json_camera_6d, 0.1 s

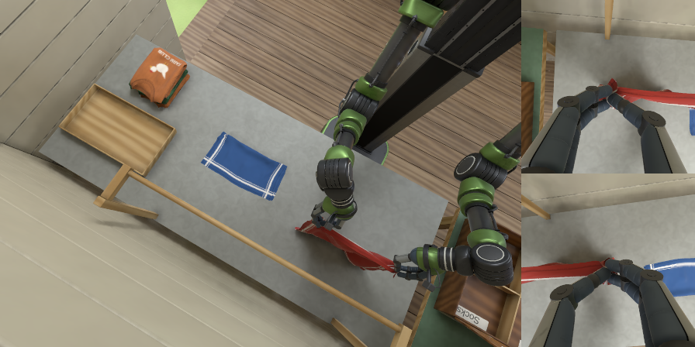R 191 154 835, -24 53 81, -86 -51 8, 0, tips 0 -5 142, 12 5 144, -12 6 145. L 429 295 812, -24 53 81, -86 -51 8, 0, tips 0 8 145, 12 -3 146, -12 -3 146. Base. Camera 1157, 5 -24 -97
{"right": {"position": [0.191, 0.154, 0.835], "rotation": [-0.456, 0.677, -0.578, -0.856, -0.511, 0.078], "gripper": 0.000, "thumb": [0.000, -0.005, 0.142], "index": [0.012, 0.005, 0.144], "middle": [-0.012, 0.006, 0.145]}, "left": {"position": [0.429, 0.295, 0.812], "rotation": [-0.457, 0.678, -0.577, -0.857, -0.509, 0.080], "gripper": 0.000, "thumb": [0.000, 0.008, 0.145], "index": [0.012, -0.003, 0.146], "middle": [-0.012, -0.003, 0.146]}, "base": [0.000, 0.000, 0.000]}

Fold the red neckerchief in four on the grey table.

{"right": {"position": [0.208, 0.130, 0.863], "rotation": [-0.461, 0.681, -0.569, -0.856, -0.510, 0.084], "gripper": 0.000, "thumb": [0.000, 0.011, 0.133], "index": [0.012, -0.009, 0.137], "middle": [-0.012, -0.009, 0.138]}, "left": {"position": [0.447, 0.271, 0.840], "rotation": [-0.462, 0.688, -0.560, -0.857, -0.509, 0.082], "gripper": 0.000, "thumb": [0.000, -0.016, 0.131], "index": [0.012, 0.016, 0.136], "middle": [-0.012, 0.015, 0.136]}, "base": [0.000, 0.000, 0.000]}
